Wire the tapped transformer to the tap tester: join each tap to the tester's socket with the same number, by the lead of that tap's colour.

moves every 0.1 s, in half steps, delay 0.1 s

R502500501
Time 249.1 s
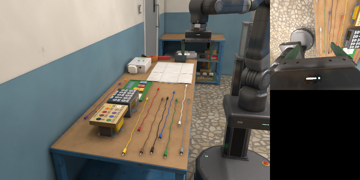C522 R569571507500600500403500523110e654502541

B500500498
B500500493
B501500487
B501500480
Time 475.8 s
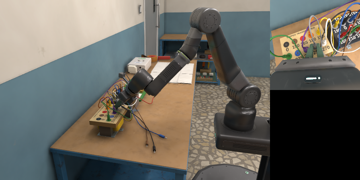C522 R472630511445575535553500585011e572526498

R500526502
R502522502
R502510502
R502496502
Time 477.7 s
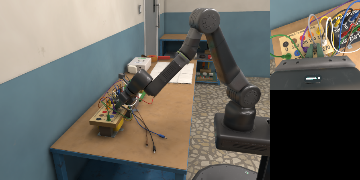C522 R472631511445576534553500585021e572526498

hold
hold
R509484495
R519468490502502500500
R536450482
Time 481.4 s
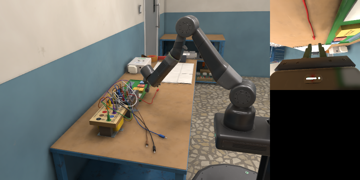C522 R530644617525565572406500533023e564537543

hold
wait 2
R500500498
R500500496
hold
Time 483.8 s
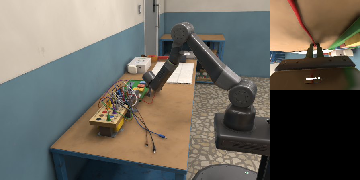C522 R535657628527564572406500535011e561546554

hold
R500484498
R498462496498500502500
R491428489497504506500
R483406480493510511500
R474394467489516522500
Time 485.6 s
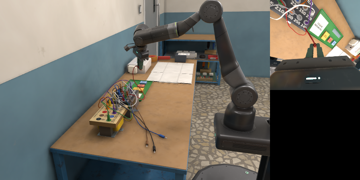C522 R504601581494594532455469584011e586518523

R435476393480528539500
R435484393480528539500
R434490391480528537500
R436496391480528537500
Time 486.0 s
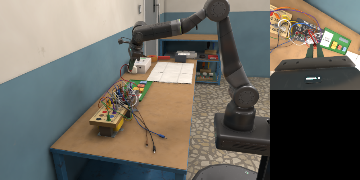C522 R488595555471593521486474595011e589516516

R435504393480528539500
R437514395480526539500
R439524397482524536500
R442538402485520530500
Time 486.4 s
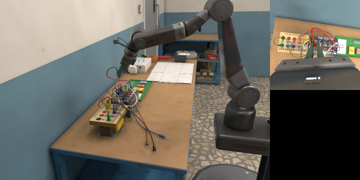C522 R473595532450585517512488599011e589516509

R445552408489516522500
R454566421493508513500
R464576438
R477576458
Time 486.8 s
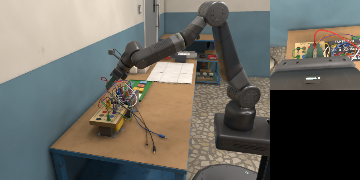C522 R461606512439577517525499597011e580521502

R487570473
R497558488
R500544496
R502526500
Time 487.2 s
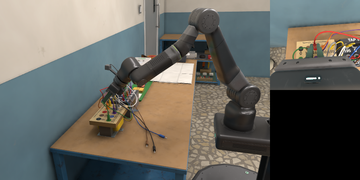C522 R457621505438577516525499597011e571527498

R502514500
hold
R502502502
hold
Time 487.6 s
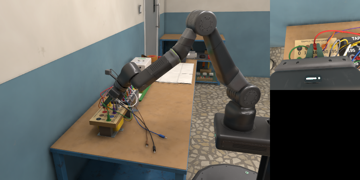C522 R457625505438577516525499597011e568528498

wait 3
R502498502
R504498503
hold
R502496502
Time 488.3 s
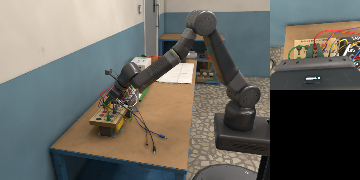C522 R458625506438577516525499597011e569528498

hold
hold
hold
R502498500496502502500
R500500500493502505500
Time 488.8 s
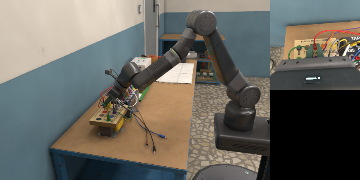C522 R457625505438577516525499597011e569528498

R500502500
R502504500
R502508500
R502512502
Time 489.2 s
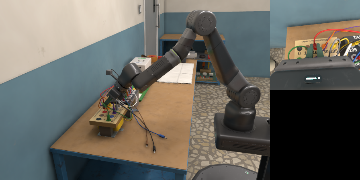C522 R457626505437576514525503597011e568528499

R502516502
R502518500
R502522500
R502524500
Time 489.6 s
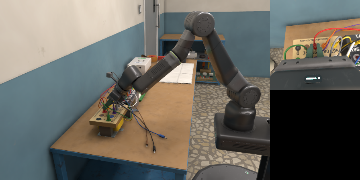C522 R457630506437576515526502597011e567529499

R500526500
R500528498
R502526498
R502524500
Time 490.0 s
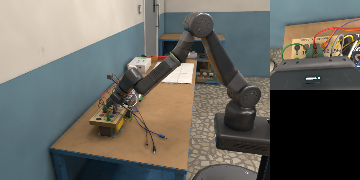C522 R457631506436575515526502597011e565530499

R502510500
R502496500
R502494500
hold
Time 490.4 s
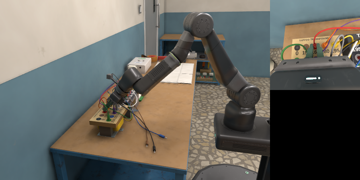C522 R457631506437576515526503597011e566530499

hold
R502494498500500500515
hold
hold
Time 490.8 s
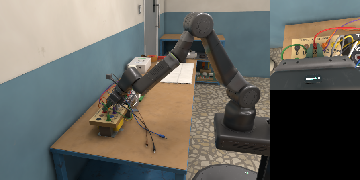C522 R457631506438577515526502597011e566530498

R502494500498498502500
hold
hold
hold
